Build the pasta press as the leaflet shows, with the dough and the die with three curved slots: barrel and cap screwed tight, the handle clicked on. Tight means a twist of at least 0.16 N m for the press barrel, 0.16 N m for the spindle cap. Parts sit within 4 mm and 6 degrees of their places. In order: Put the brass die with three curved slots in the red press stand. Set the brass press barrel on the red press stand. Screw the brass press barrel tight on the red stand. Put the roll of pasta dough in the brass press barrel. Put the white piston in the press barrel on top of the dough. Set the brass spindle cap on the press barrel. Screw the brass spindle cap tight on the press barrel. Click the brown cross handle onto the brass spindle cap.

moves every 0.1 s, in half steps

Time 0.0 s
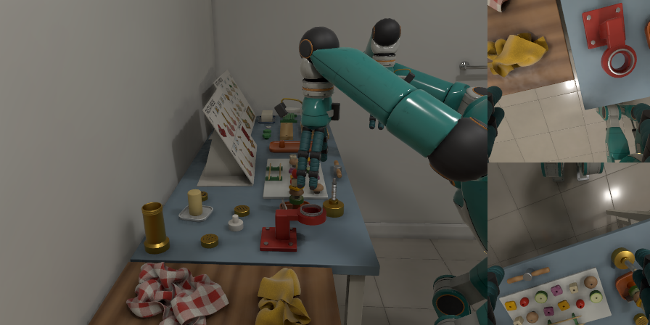C521 R595577528501600500462500407126t500425646i512574647m488574647e613552592 L534576436501600500537500593126t500575645i512426647m488426647e579552387

hold
R500496500 L500496500
R502486499e502488499 L502486499e503484500
R502472499e504472499 L502472499e504470499
R502462499501500502500e507460499 L503460500501500502500e504460499
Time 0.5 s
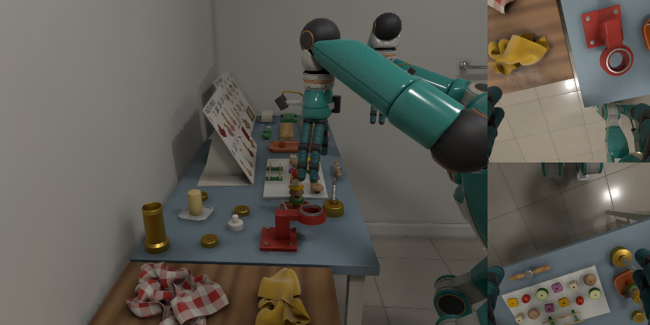C521 R596572528500600500462500407126t500425646i512574647m488574647e614549592 L535572436500600500537500593126t500575645i512426647m488426647e579548387

R500454500e509454498 L501452502e504454502
R500444500e509450495 L500442500e501454504
R502444499e509450495 L502444499e501454504
R502448499501500502500e512450496 L502450499501500502500e504452502
R501456502e512456499 L500456500e506458501
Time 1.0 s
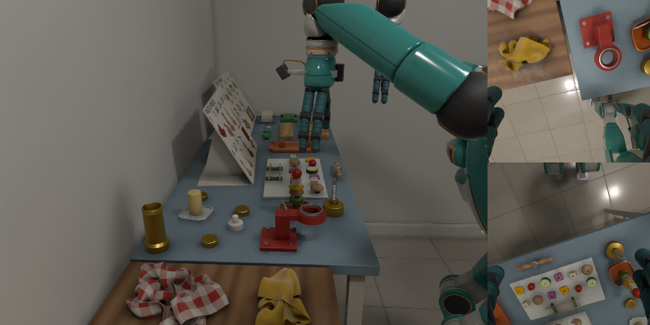C521 R596557527499600501462501407126t500425646i512574647m488574647e616535590 L535557436499600501537499593126t500575645i512426647m488426647e580536388

R503462500e512462499 L500462500e504462502
R500464500e510466497 L500464500498500501500e504464502
R500466500e510466497 L502466499e503466500
R502464499e513462497 L502462499e504462499
R503456498500500503500e519454495 L502456499501500502500e507454502
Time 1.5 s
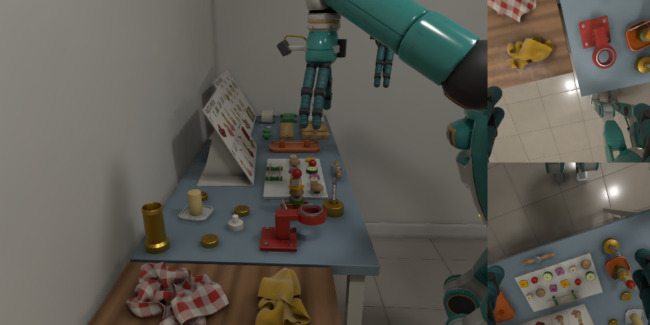C521 R596547527499600501462501407126t500425646i512574647m488574647e619525589 L535546436498600500537500593126t500575645i512426647m488426647e581525388

R502456499e521454494 L502454499e508454504
R500458500e522458493 L501458502e507458505
R500460500e525458490 L500462500e508458507
R498464501e530458489 L498466501e512456509
R498472501499500498500e531466488 L498474501499500498500e514458512
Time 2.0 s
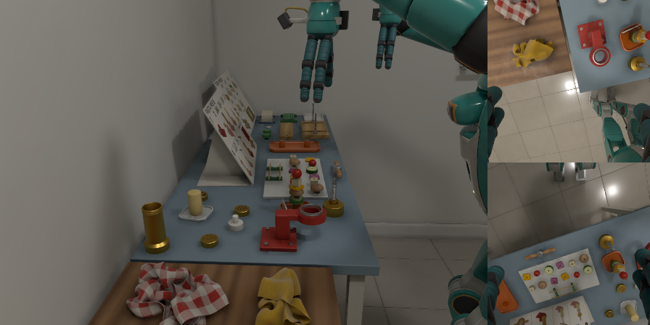C521 R596536527498600501462500407126t500425646i512574647m488574647e626512587 L535535436498600501537500593126t500575645i512426647m488426647e584513390

R497486502499500496500e529478488 L496488501498500497500e511468514
R494500502e515492493 L492502503499500496500e504486512
R492508503499500498500 L492512503
R496506501
hold
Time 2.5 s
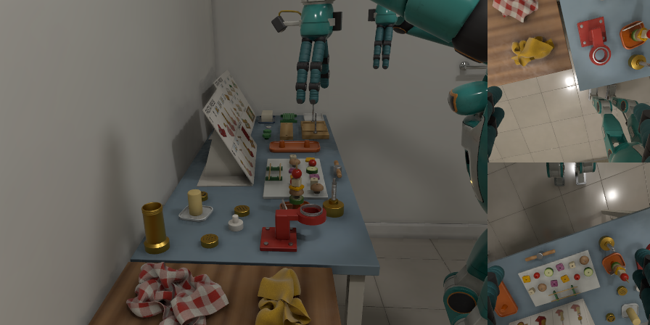C521 R595536528501600500462500407126t500425646i512574647m488574647e630511586 L534536436501600500537500593126t500575645i512426647m488426647e584509392

hold
hold
B503500500
R498498501 B512499500
B524497500
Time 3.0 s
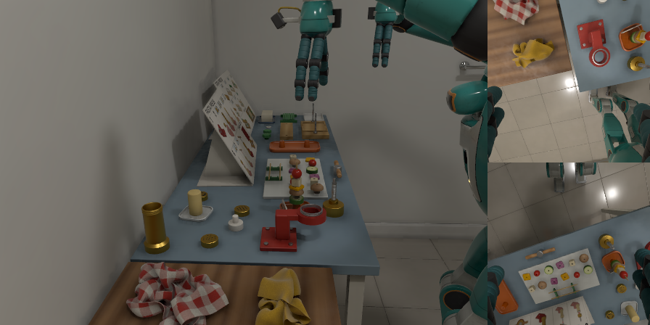C521 R593535529500600500462500407126t500425646i512574647m488574647e628510587 L532535437500600500537500593126t500575645i512426647m488426647e583509393

B536496501
B547496501
B555495501
B559494501
B562494501
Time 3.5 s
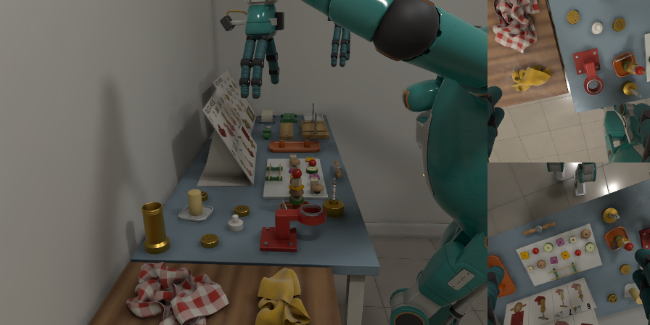C521 R567536542500600500462500407126t500425646i512574647m488574647e604510599 L506535450501600500537500593126t500575645i512426647m488426647e560509405

B563494500
B561494500
B557495501
B551495501
B542496501
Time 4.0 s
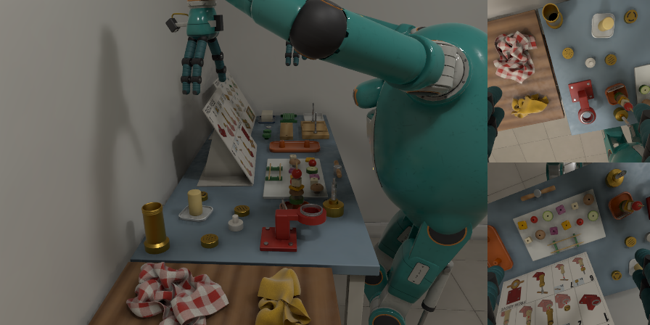C521 R538536557501600500463500407126t500425646i512574647m488574647e575510614 L478535465501600500536500593126t500575645i512426647m488426647e531509420

R506498498500500500500 B531497501
B520498500
B509499500
hold
hold
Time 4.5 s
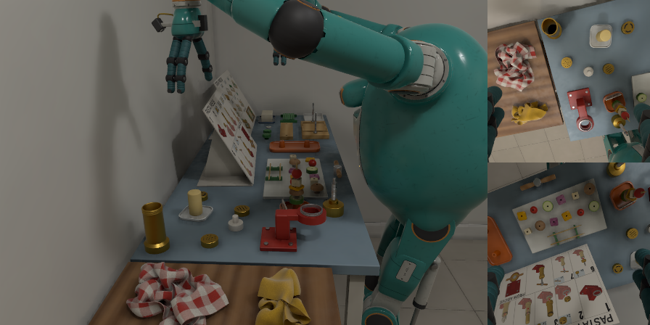C521 R532535560501600500463500407126t500425646i512574647m488574647e566510618 L472535468501600500536500593126t500575645i512426647m488426647e522509424

R502498499
hold
hold
hold
hold
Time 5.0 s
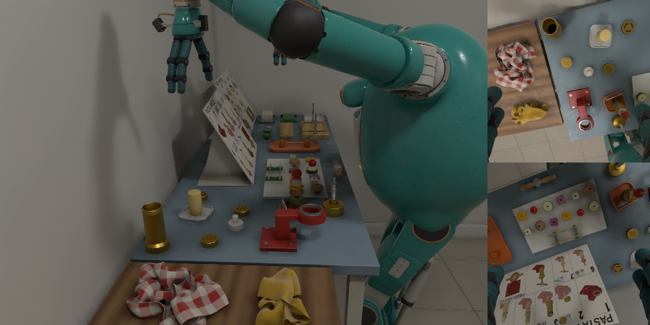C521 R532535560501600500463500407126t500425646i512574647m488574647e566510618 L472535468501600500536500593126t500575645i512426647m488426647e523509424

L500514510t500497500i500504500m500504500
L496532524501498502500t500488500i500512500m500512500e500498500
R498502501 L492552539501494502500t500488500i500512500m500512500e497506502
L491566550501492504500t500490500i500511500m500511500e489516509
L492576557502490506500t500493500i500511500m500511500
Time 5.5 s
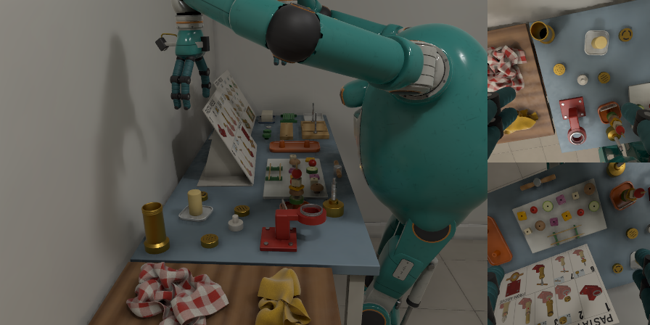C521 R532535560501600500463500407126t500425646i512574647m488574647e566510618 L470548477498600500532500595103t500561646i512441647m488441647e521511425

L491580560502488506500t500494500i500511500m500511500
L491582560502488506500t500495500i500511500m500511500
L491582563503488508500t500494500i500511500m500511500
L490580561503486508500t500493500i500510500m500510500
L491580560503486508500t500492500i500504500m500504500
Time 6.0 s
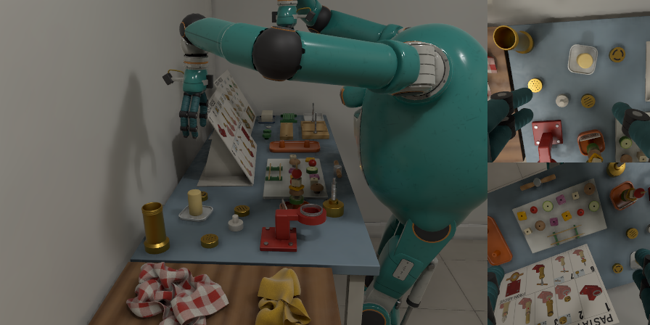C521 R532535560501600500463500407126t500425646i512574647m488574647e566510618 L467570494492600501520500598077t500552646i512457647m488457647e515519432

L491582560502486509500t500491500i500504500m500504500
L490582561502484509500t500491500
L490582561502484509500t500498499i500505499m500505499
L493580562502486509500i500501500m500501500
L493580562502486509500t500498500i500502500m500502500
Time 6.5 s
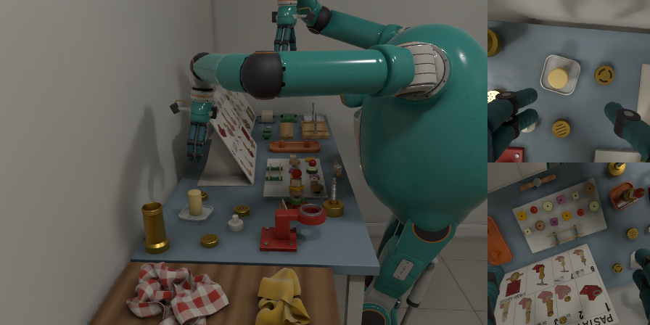C521 R532535560501600500463500407126t500425646i512574647m488574647e566510618 L465593511484599501506500600067t500545645i512461647m488461647e510530444

L490582561502486509500t500488499i500508499m500508499
L490582561501488507500t500497500i500499500m500499500
L490578559501490507500
L492570552501492504500
L493560546501494504500
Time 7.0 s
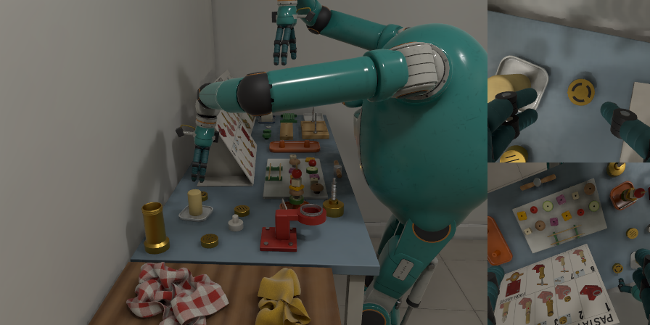C521 R532535560501600500463500407126t500425646i512574647m488574647e566510618 L462613526479598499496500600063t500541645i512461647m488461647e507543460

L494546535501496504500
L497534525500496503500
L497516512
L500504503
hold
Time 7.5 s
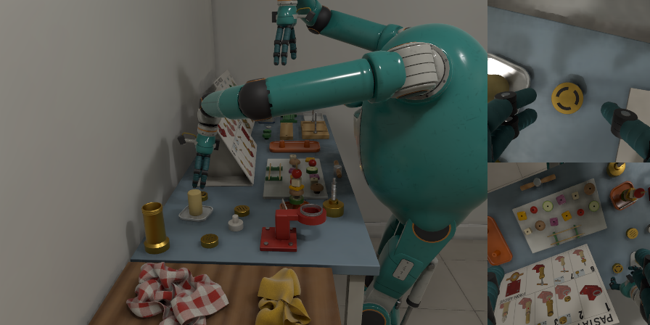C521 R532535560501600500463500407126t500425646i512574647m488574647e566510618 L461620531478597498493500600064t500541645i512460647m488460647e507547467

hold
L500516500t500496500i500504500m500504500
L500532500i500503500m500503500
L502544499t500488499i500509499m500509499
L500548500t500497500i500502500m500502500
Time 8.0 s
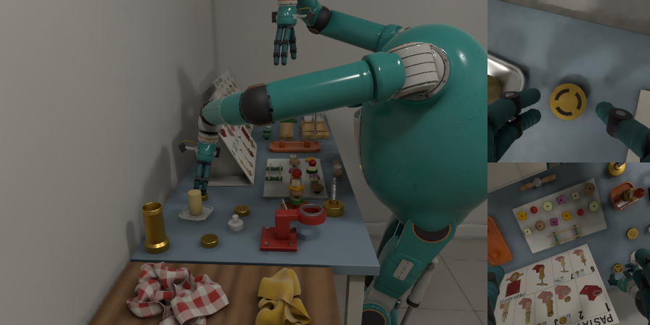C521 R532535560501600500463500407126t500425646i512574647m488574647e566510618 L461628531478597498493500600051t500534645i512466646m488466646e508550468

L501544502t500490498i500508499m500508499
L500532500t500504500i500498500m500498500
L500516500
Lt500506501
Lm500497501
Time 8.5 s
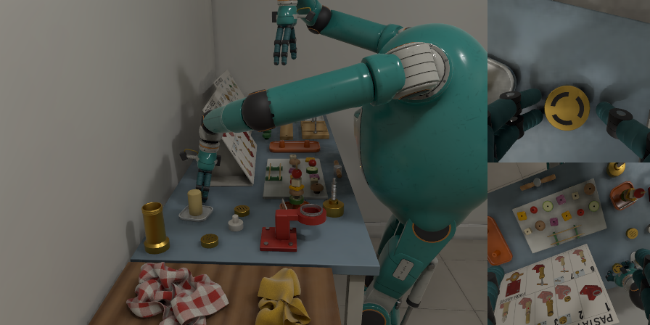C521 R532535560501600500463500407126t500425646i512574647m488574647e566510618 L461633531477597498493500600054t500537645i512465646m488466646e509554470

Lm500497501
Lt500496500i500504500m500503501
Lt500495500m500504500
L500500500t500495500i500504500
L500500500t500495500i500504500m500504500
Lt500495500i500504500m500504500
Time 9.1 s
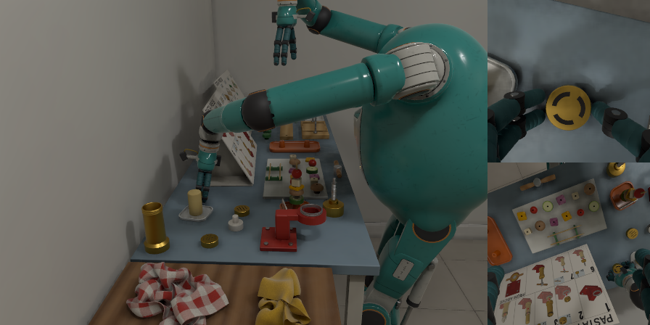C521 R532536560501600500463500407126t500425646i512574647m488574647e566510618 L461633531478597498493501600045t500531645i512469646m488469646e509554470

Lt500495500i500504500m500504500
Lt500495500i500504500m500504500
Lt500501500i500504500m500504500
Li500499501m500504501
Lt500495499i500502500m500502500
Lt500488497i500506498m500505498
Lt500485496i500510497m500509497
hold
Li500510498m500510498
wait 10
L500498500
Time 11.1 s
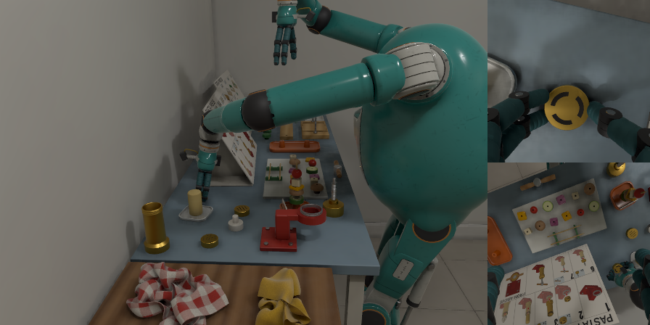C521 R532535560501600500463500407126t500425646i512574647m488574647e566510618 L461633531477597498493500600036t500526645i512473646m488473646e509554470

L500484500
L502464499500498500500
L510440490500486500500
L524428479502468499500
L544436463502452499500
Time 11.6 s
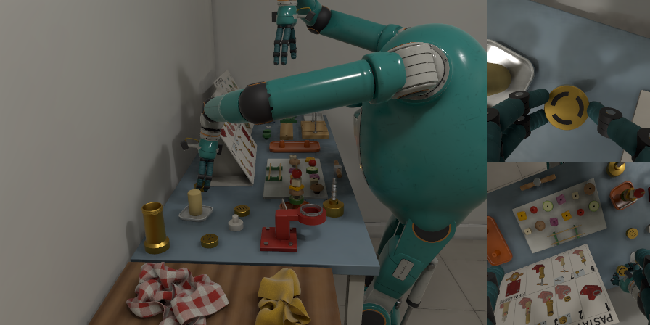C521 R532535560501600500463500407126t500425646i512574647m488574647e566510618 L463624530478597497485500599036t500526645i512473646m488473646e507548465

L562454446499440498500
L570464437499428498500
L570464437499420498500
L570464437500416497500
L572466439500410497500
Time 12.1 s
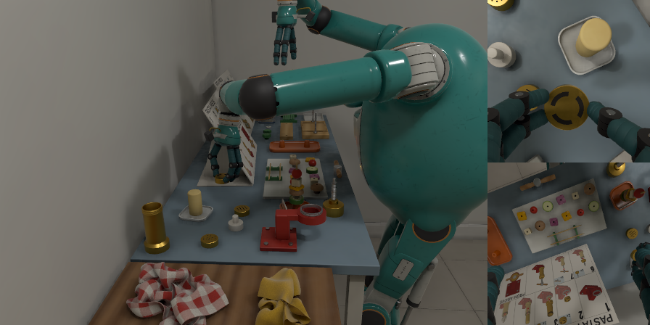C521 R532535560501600500463500407126t500425646i512574647m488574647e566510618 L482610513485597484424499565036t500526645i512473646m488473646e508542451

L572466436499406496500
L572466436499404496500
L571468434498402497500
L572474433498402497500
L575480434500402497500
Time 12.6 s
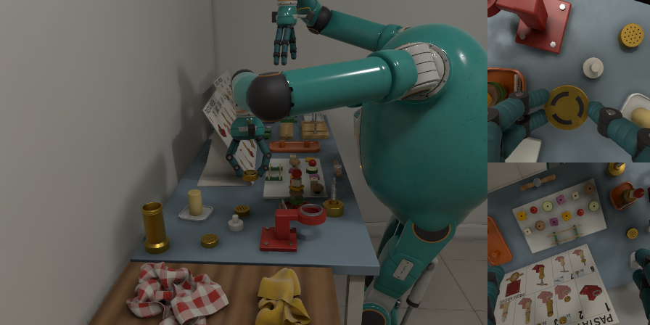C521 R532535560501600500463500407126t500425646i512574647m488574647e566510618 L502601495504598478402500480036t500526645i512473646m488473646e513539434

L575486431500404497500
L575494431500410497500
L575502431499414496500
L577508432499422496500
L573514435500430497500
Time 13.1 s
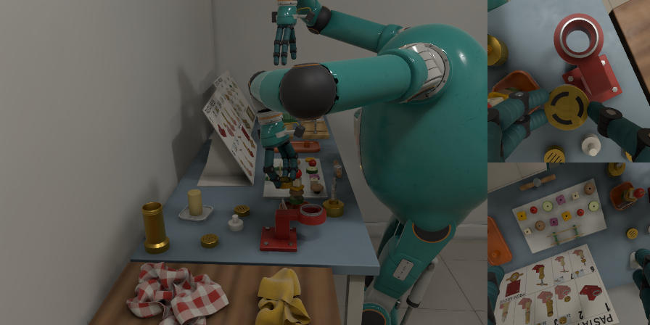C521 R532535560501600500463500407126t500425646i512574647m488574647e566510618 L523600477519598489449500414036t500526645i512473646m488473646e528532411

L566518441500442497500
L556518451500456497500
L543514464500470500500
L529510475500482500500
L515506486500490497500
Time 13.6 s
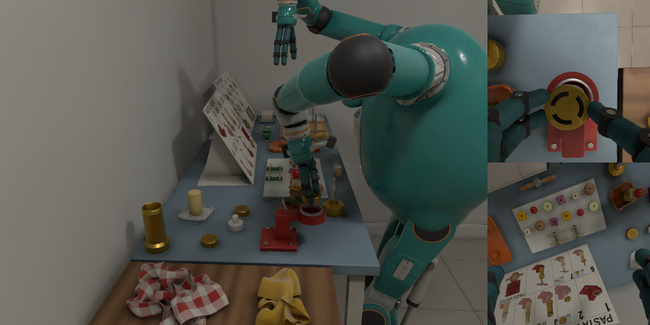C521 R532535560501600500463500407126t500425646i512574647m488574647e566510618 L537605465522598497483500401036t500526645i512473646m488473646e543522399

hold
hold
hold
L497504500500502503500
L493508498
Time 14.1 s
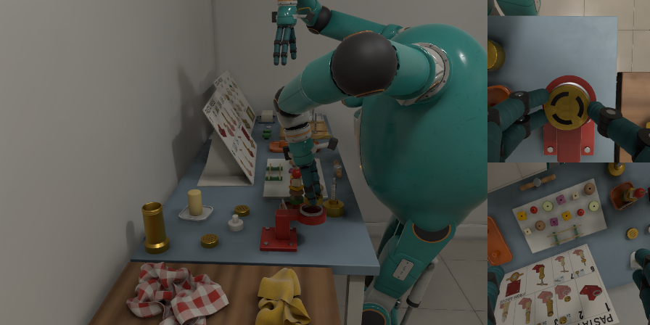C521 R532535560501600500463500407126t500425646i512574647m488574647e566510618 L538606464522597497485501401036t500526645i512473646m488473646e544522399

L493508498498500501500
L494508499
L497510500
L500512500
L502512499
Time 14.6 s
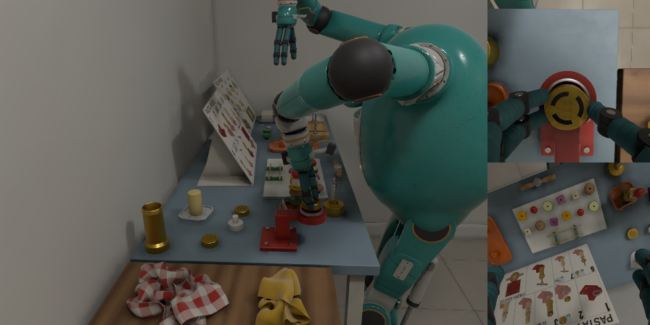C521 R532535560501600500463500407126t500425646i512574647m488574647e566510618 L536609464522598497485500401036t500526645i512473646m488473646e543524399

L500510500
hold
L500500500
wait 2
Lt500493498i500505499m500505499
Lt500501500i500501500m500501500
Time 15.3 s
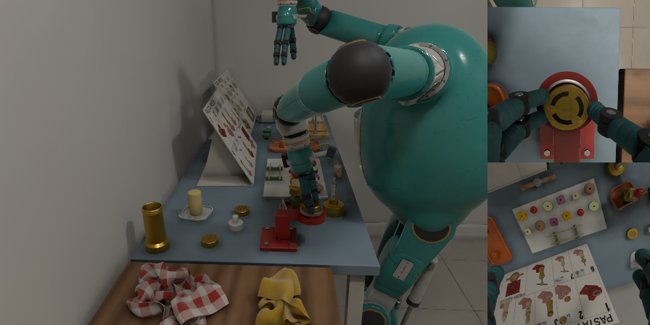C521 R532535560501600500463500407126t500425646i512574647m488574647e566510618 L536610464522598497485500401036t500526645i512473647m488473646e543524399

Lt500502500i500499500m500499500
Lt500502500i500497500m500497500
Lt500503500i500496500m500496500
Lt500508500i500492500m500492500
Lt500514500i500487500m500487500
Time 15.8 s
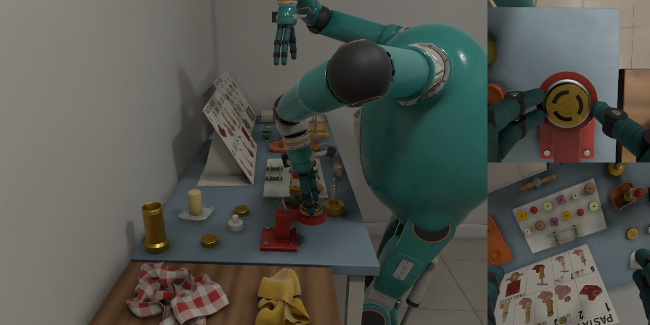C521 R532535560501600500463500407126t500425646i512574647m488574647e566510618 L536610464522598497485500401046t500532645i512468647m488468646e543524399

L500496500t500512500
L498480501
L492464499501500502500
L463460498
L430464499501498504500t500501500
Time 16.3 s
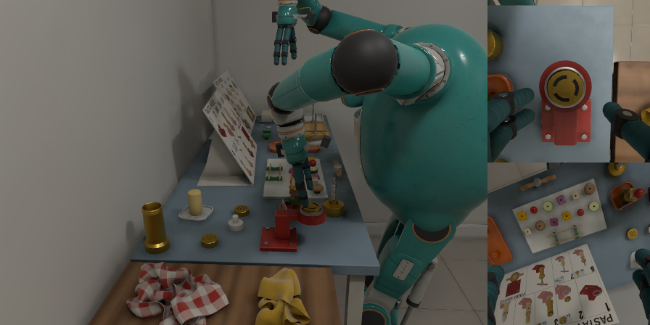C521 R532535560500600500463500407126t500425646i512574647m488574647e566510618 L531602463520598497486500401068t500543645i512458647m488458646e544521399

L404480501501498507500
L394494501501498507500e468518520
L392498501501498507500
L392498498501498507500
L392500498500498510500
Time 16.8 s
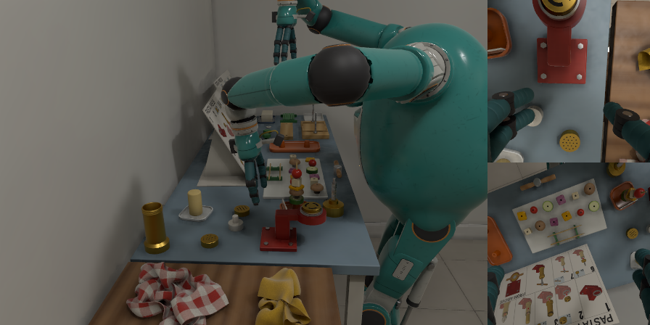C521 R532536560501600500463500407126t500425646i512574647m488574647e567510618 L502601463515599499488500401069t500544645i512458647m488458646e536526404

L390498500500498510500
L393498500500498510500
L393500500500498510500
L393500500500498510500
L392500501500498510500
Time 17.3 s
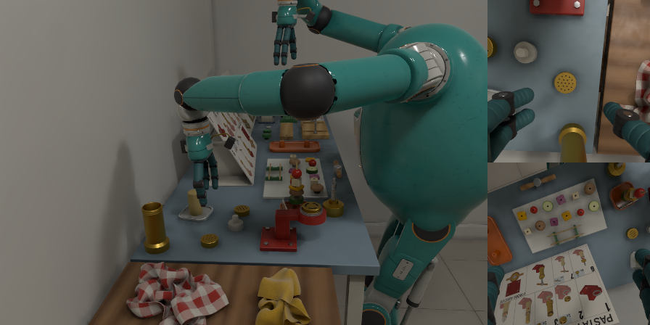C521 R532535560501600500463500407126t500425646i512574647m488574647e566510618 L472600463507600500490501401069t500544645i512458647m488458646e525533414

L390500500500500510500
L393500500500500510500
L403498500499498508500
L416498500501498507500
L436500499
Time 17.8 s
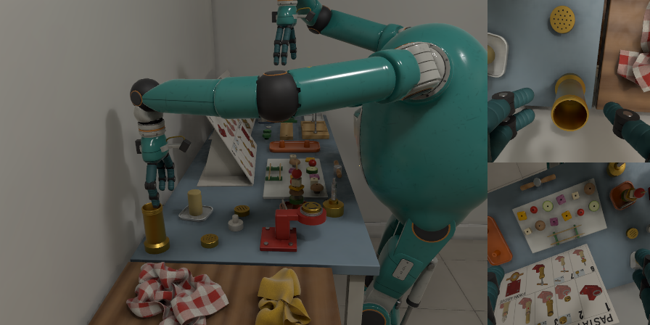C521 R532535560501600500463500407126t500425646i512574647m488574647e566510618 L446600463501600501491501400069t500544645i512458647m488458646e514538432

L453500499498500504500
L474500500
hold
hold
hold
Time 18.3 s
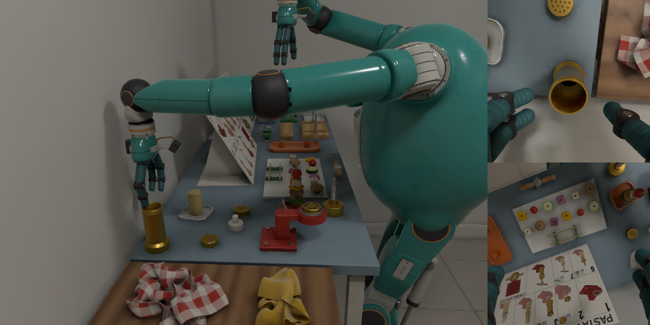C521 R532535560501600500463500407126t500425646i512574647m488574647e566510618 L441600463500600500490500400069t500544645i512458647m488458646e512539439

L499518498t500496500i500504500m500504500
L497538500i500503500m500503500
L497556500t500497500i500503500m500503500
L497564500t500496500i500503500m500503500
L499556498t500491499i500507499m500507499
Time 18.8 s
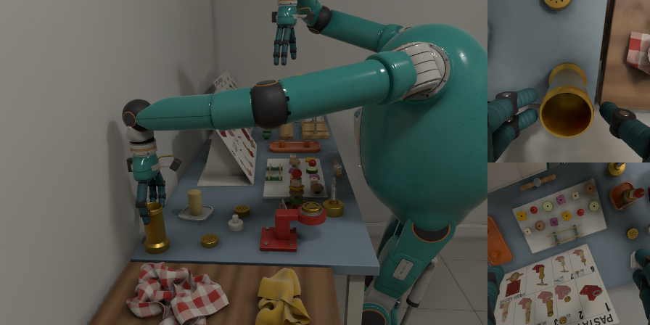C521 R532535560501600500463500407126t500425646i512574647m488574647e566510618 L441613463500600500490500400060t500539645i512462647m488462646e511544441

L500540500t500499500i500501500m500501500
L500518500t500502500
L500506500
hold
hold
Lt500496500i500504500m500504500
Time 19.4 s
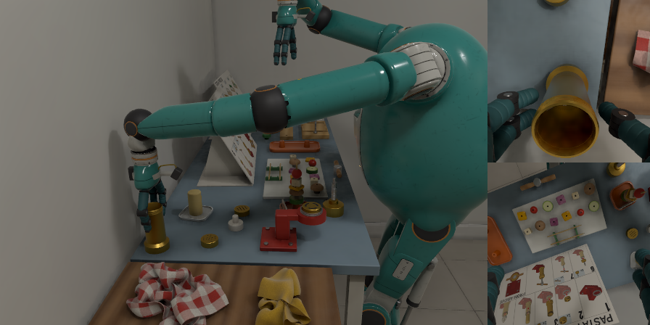C521 R532535560501600500463500407126t500425646i512574647m488574647e566510618 L441616463500600500491500400059t500539645i512462647m488462646e511547442

Lt500495500i500505500m500505500
Lt500495500i500505500m500505500
Lt500495500i500505500m500505500
Lt500495500i500505500m500505500
Lt500495500i500505500m500505500
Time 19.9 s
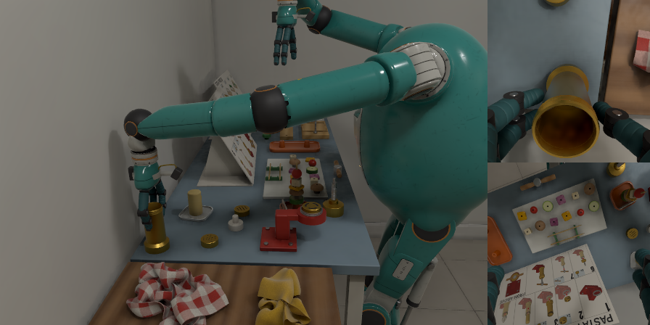C521 R532535560501600500463500407126t500425646i512574647m488574647e567510618 L441616463500600500491500400046t500532645i512468647m488468647e511547442

Lt500495500i500500499m500499500
Lt500492498i500507498m500506499
Lt500483495i500515497m500514497
Lt500476491i500521494m500521494
L500496500i500521495
L500482500t500476491i500521494m500521494
L501462502
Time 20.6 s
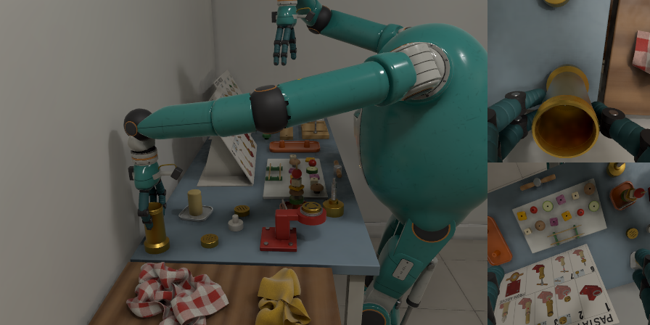C521 R532536560501600500463500407126t500425646i512574647m488574647e566510618 L441616463500600500491500400041t500529645i512470646m488470646e511546441

L512438506
L530424509
L558436518501502502500
L584460526500504500500
L596474529499506498500
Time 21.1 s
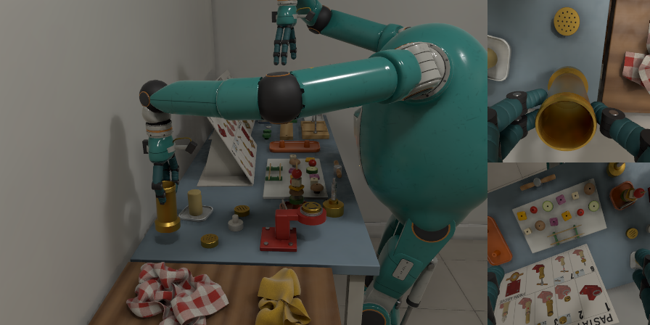C521 R532535560501600500463500407126t500425646i512574647m488574647e567510618 L450601466499600500489500401041t500529645i512471646m488470646e516538428

L595476530
L595474530502504499500e527472456
L595474530502506499500e524470463
L595472530502506499500
L593470531502504499500i500519495
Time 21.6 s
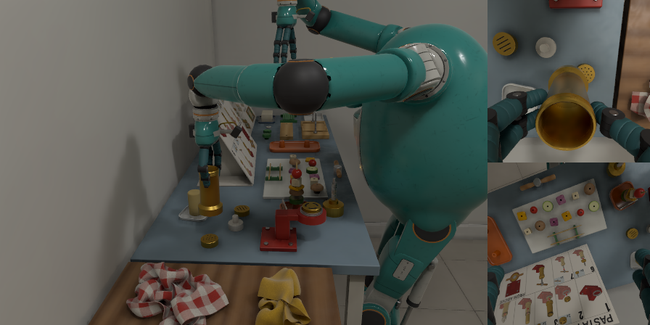C521 R532536560501600500463500407126t500425646i512574647m488574647e566510618 L476595474498600499484499401041t500529645i512471646m488470646e524531415

L593474531500504497500
L594476533500506497500
L593474531
L591474528502504499500
L581476525
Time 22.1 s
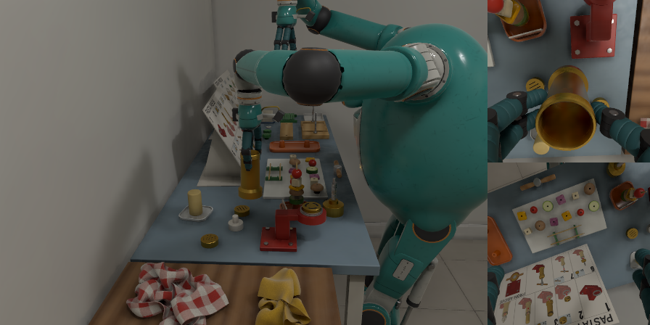C521 R532535560501600500463500407126t500425646i512574647m488574647e566510618 L504588483499600500480500402041t500529645i512471646m488470646e527527412

L568480523500502497500
L552484518
L537488512
L519492505500502500500
L507496502
